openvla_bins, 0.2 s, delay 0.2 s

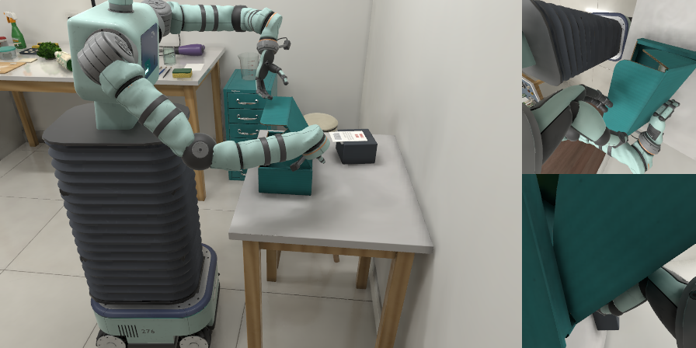R 178 -57 1257, 47 50 73, -25 -71 65, 32, tips 12 17 105, 18 62 106, 3 61 105. L 47 -251 1227, 52 79 -32, 74 -60 -31, 50, tips 13 -8 104, 18 -70 105, 3 -71 105. Base. Camera 1420, -1 -86 -51

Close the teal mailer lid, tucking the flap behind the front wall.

128 128 128 128 128 128 101 128 128 128 128 128 128 128 128 128 128 128 128 128 128 129 159 128 128 128 128 128 128 128 128 128 128 128 128
